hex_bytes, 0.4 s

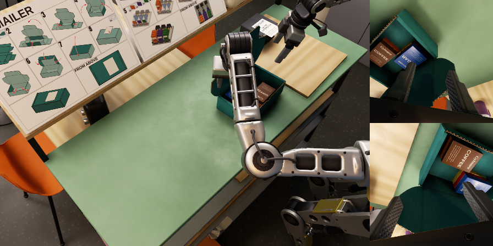R 324 746 858, -28 96 5, -10 3 -99, 90. L 134 723 672, 2 96 26, -100 0 8, 46. Base. Camera 925, 0 81 59, 100 0 0

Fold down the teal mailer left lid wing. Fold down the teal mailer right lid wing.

7C16A070A6EB8324B52F87358E27CD90A7ECB4B94E800800800
